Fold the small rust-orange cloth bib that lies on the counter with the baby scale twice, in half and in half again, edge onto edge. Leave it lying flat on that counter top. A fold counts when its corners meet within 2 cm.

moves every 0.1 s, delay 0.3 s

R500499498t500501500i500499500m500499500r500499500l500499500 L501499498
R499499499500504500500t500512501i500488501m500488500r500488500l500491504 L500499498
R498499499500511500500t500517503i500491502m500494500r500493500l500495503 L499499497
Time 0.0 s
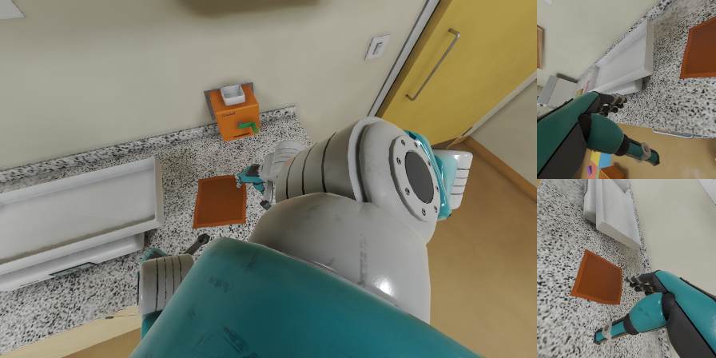C557 R493602305500600500410500543063t510492581i514569582m503570583r492570580l481569568e560557285 L454603264500600500590500456063t510508581i514431582m503430583r492430580l481431568e475583204

R496500499500516500500t500505500i500496500m500496500l500498501 L498497495
R494499500500518500500t500501499i500498499m500496500r500496500l501497501 L498495493
R493499500500518500500t500497499i500499499r500496500 L497494491
R493499500501517500500t500501500m500498500 L496493490
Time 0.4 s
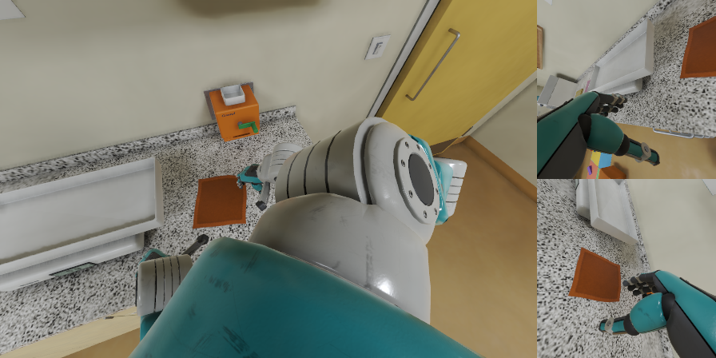C557 R492602306500600500415500552047t510504583i514560584m503562583r492562580l481563571e559559283 L453603263500600500590500456063t510508581i514431582m503430583r492430580l481431568e475583204

R494500500501517500500t501524496i500488499m500493499 L494492489
R494500500500517500500t500502500i500499500m500499500 L494491488
R493499500500517500500t501520495i500488499m500493499 L494491487
R493499501500517500500t500488500i500505500m500502500l500499501 L494491487
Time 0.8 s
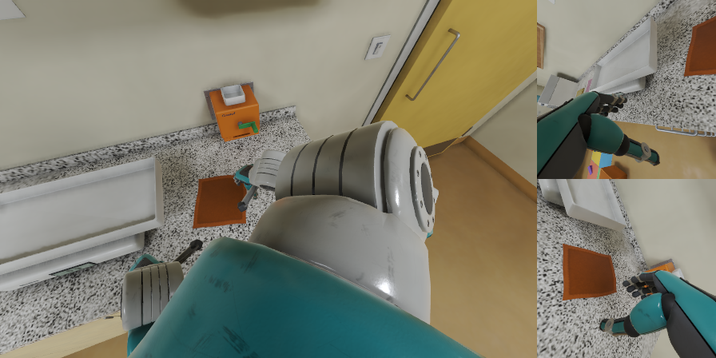C557 R489602306500600500431500573045t510504583i514559583m503559583r492558580l482560571e554568279 L452600260500600500590500456063t510508581i514431582m503430583r492430580l481431568e474583202

R493499501500517501500t500490500 L494491487
R494499500500517500500 L494491488
R494500500500517500500 L495492489
R493500500501517500500m500501500 L496494491
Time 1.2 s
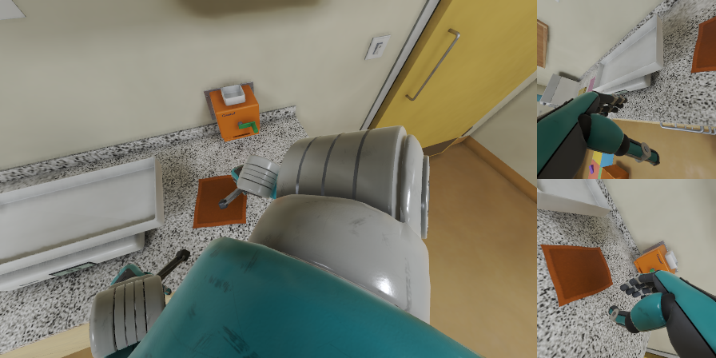C557 R486602307500600500452500588030t510514581i514553583m503555582r492558580l482560572e546575275 L449597255500600500590500456063t510508581i514431582m503430583r492430580l481431568e472583199

R494499500501517500500 L498496493
R496499500500517500500 L499497495
R498499499500513500500 L499498496
L500499498
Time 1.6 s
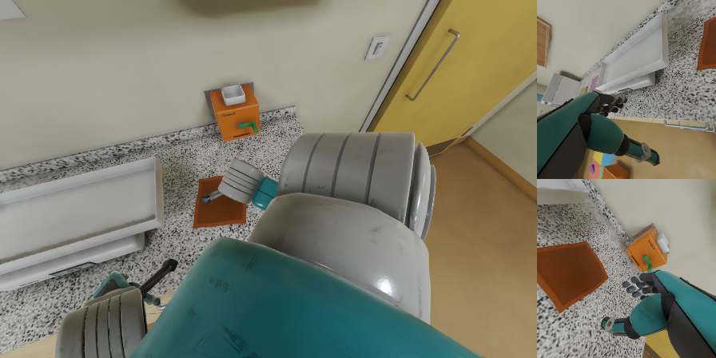C557 R483602308500600500475500597043t510504582i514557583m503558582r492558580l482559572e537580272 L447594252500600500590500456063t510508581i514431582m503430583r492430580l481431568e471583197

hold
hold
hold
hold
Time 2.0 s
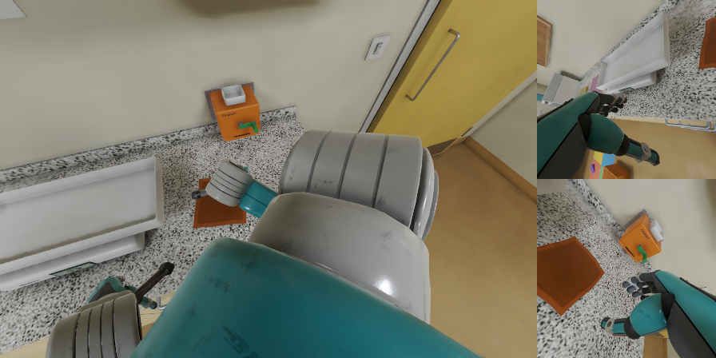C557 R482602308500600500490500599043t510504582i514557583m503558582r492558580l482559572e532582270 L446593251500600500590500456063t510508581i514431582m503430583r492430580l481431568e471583196

hold
L501499498
L501499497
R502499498
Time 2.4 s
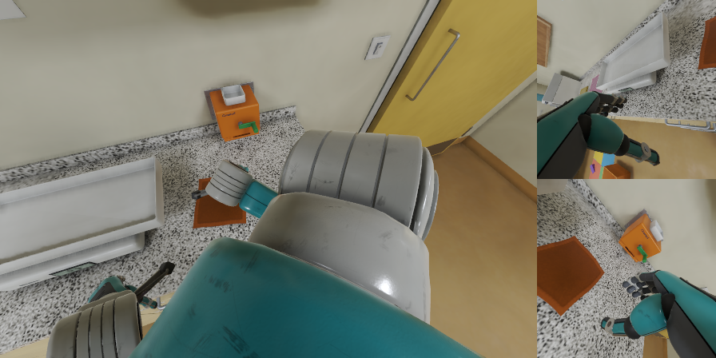C557 R482602308500600500490500599043t510504582i514557583m503558582r492558580l482559572e532582270 L446593251500600500590500456063t510508581i514431582m503430583r492430580l481431568e471583196

hold
hold
R500500499 L501500499
R500504499e500503503 L501503499e498503500
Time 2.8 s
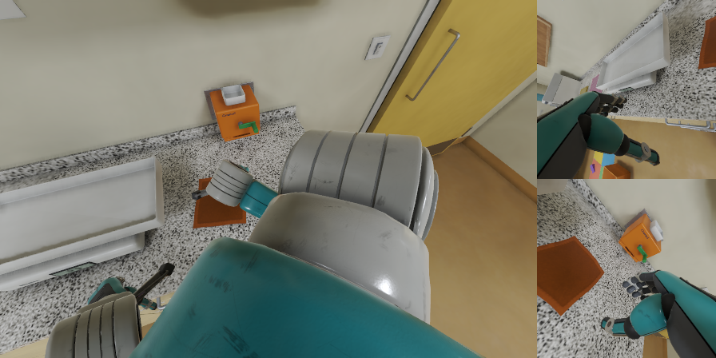C557 R482601308500600500490500599043t510504582i514557583m503558582r492558580l482559572e532582270 L447593250500600500590500456063t510508581i514431582m503430583r492430580l481431568e471583196

R501509499e500510502 L501509499e498509500
R501515499e500517501 L500516499e498517500
R501521499e500521500 L500522499e500521500
R500526499e501522499 L501526498e501522498
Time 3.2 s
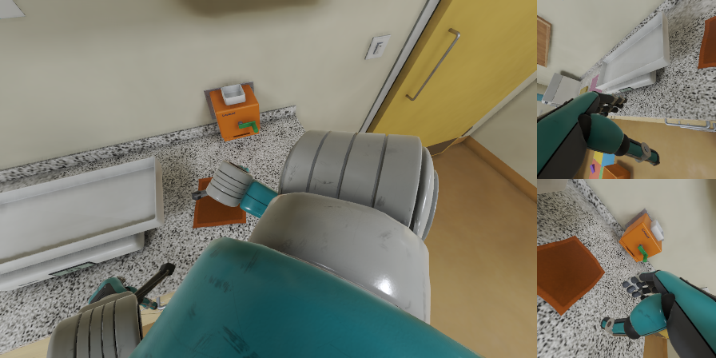C557 R482602308500600500490500599043t510504582i514557583m503558582r492558580l482559572e532582271 L447594251500600500590500456063t510508581i514431582m503430583r492430580l481431568e471583196

R501526499e500521499 L501525498e501522498
R501522498e500521500 L501522499e500521500
R501520498e499521500 L500521499e499521500
R500520499e499521501 L500520499e499521500
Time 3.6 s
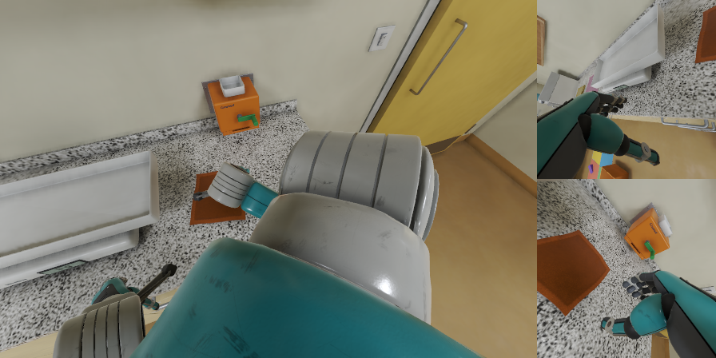C557 R478606312500600500490500600043t510504582i514557583m503558582r492558580l482559572e528584274 L442598255500600500590500456063t510508581i514431582m503430583r492430580l481431568e466585199

R501520499e499521501 L501520499e500521500
R501520499e499521500 L501520499e500521500
R501520499e499521500 L501520498e499521500
R501520499e499521501 L501521498e499521500
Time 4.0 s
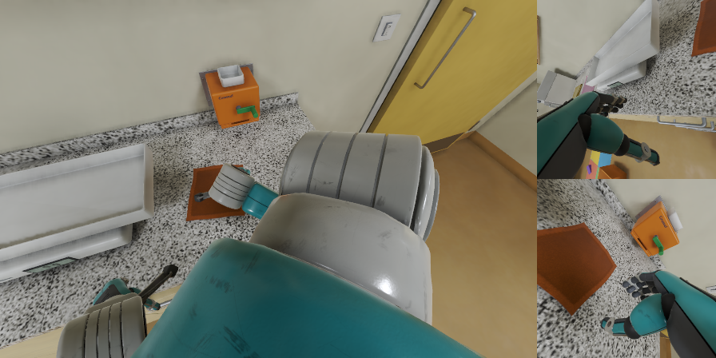C556 R482608316500600500490500599043t510504582i514557583m503558582r492558580l482559572e532585278 L446600259500600500590500456063t510508581i514431582m503430583r492430580l481431568e470586203

R500520499e499521501 L501521499e499521501
R500520499e499521500 L500520499e500521501
R501519499e499521500 L500519499e499521501
R501517498e499521501 L501517499e498521502
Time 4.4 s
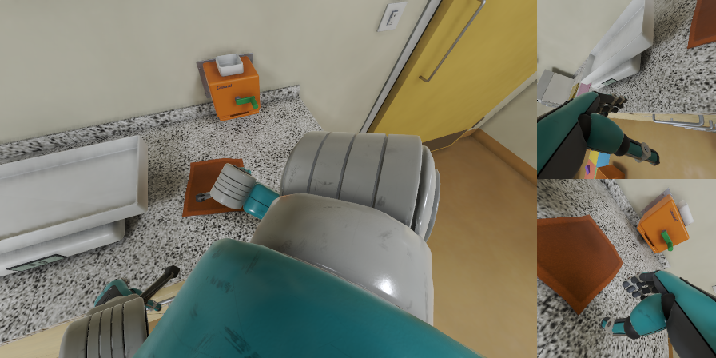C557 R479602312500600500490500600043t510504582i514557583m503558582r492558580l482559572e529580274 L443594255500600500590500456063t510508581i514431582m503430583r492430580l481431568e467581199

R501513498e498520503 L501512499e497520504
R500506499e498512502 L501506499e498512503
hold
hold
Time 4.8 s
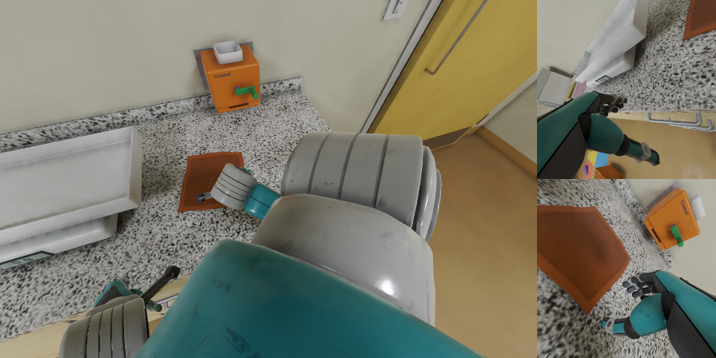C557 R482608311500600500489500599043t510504582i514557583m503558582r492558580l482559572e532586273 L447600253500600500590500457063t510508581i514431582m503430583r492430580l481431568e471587198

hold
hold
R495513499502500500500
R490526499503500501500
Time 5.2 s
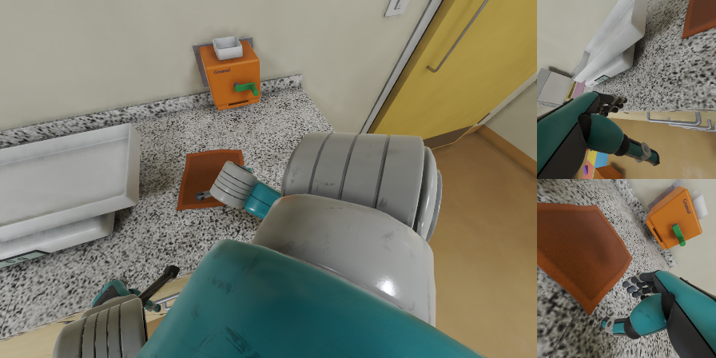C556 R480603310500600500488500599043t510504582i514557583m503558582r492558580l482559572e531583273 L446595251500600500591500458063t510508581i514431582m503430583r492430580l481431568e470584197

R491530499504500501500e499501498
R495527499504500501500e501500501
R498519499e500500501
R500511499501500500500
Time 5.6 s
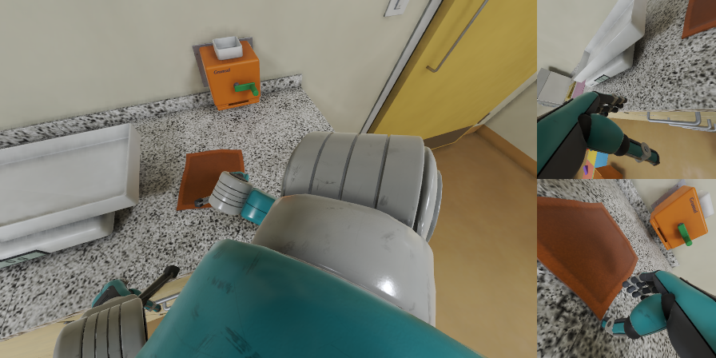C556 R478610310499600503488497599043t510504582i514558583m503558582r492558580l482559572e530584272 L446595251500600500591500458063t510508581i514431582m503430583r492430580l481431568e470584197

R501505499
hold
hold
Rt500506500i500494500m500495500r500495500l500496500
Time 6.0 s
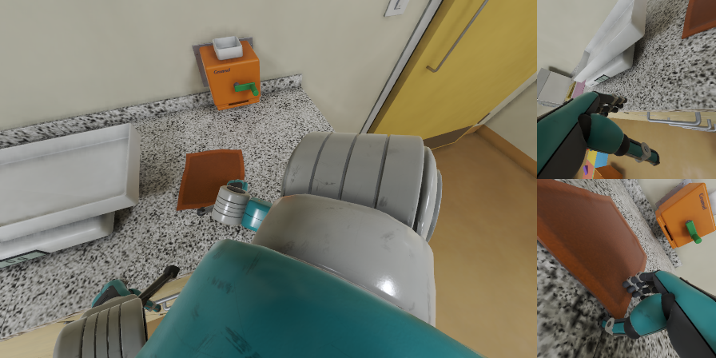C556 R477617310499600506488494599043t510504582i514558583m503558582r492558580l482559572e530584272 L446595251500600500591500458063t510508581i514431582m503430583r492430580l481431568e470584197

hold
Rm500495500r500495500l500496500
Rt500505500i500495500m500495500r500495500l500496500
Rt500504500i500495500m500495500r500495500l500496500
Rt500504500i500495500r500495500l500496500
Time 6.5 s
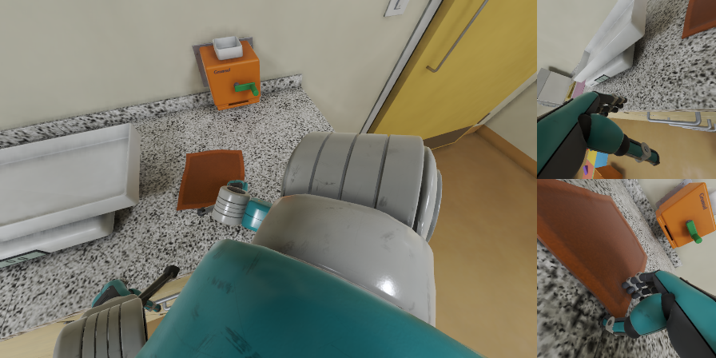C556 R477617310499600506488494599037t510507582i514554583m503555582r492555580l482555572e531584272 L446595252500600500591500458063t510508581i514431582m503430583r492430580l481431568e470584197

Rt500504500i500495500m500495500r500495500l500496500
Rt500504500i500495500m500495500r500495500l500496500
Rt500504500i500495500r500495500l500496500
Rt500504500i500495500m500495500r500494500l500496500
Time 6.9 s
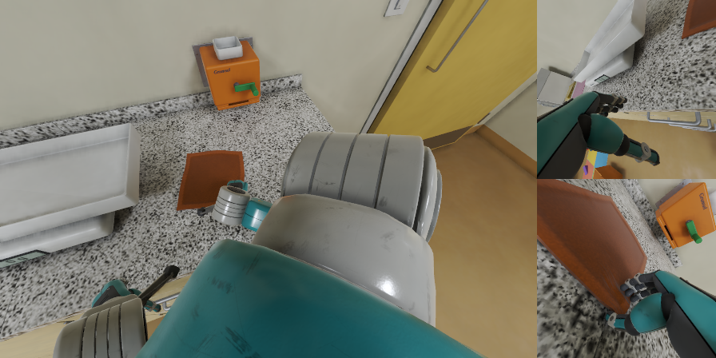C556 R477617310499600506488494599029t510512582i514550583m503550582r492549580l482551572e531584272 L446595252500600500591500458063t510508581i514431582m503430583r492430580l481431568e470584197

Rt500504500i500494500m500495500r500494500l500495500
Rt500505500i500494500m500495500r500494500l500495500
Rt500505500i500493500m500495500r500494500l500495500
Rt500505500i500493500m500495500r500494500l500495500
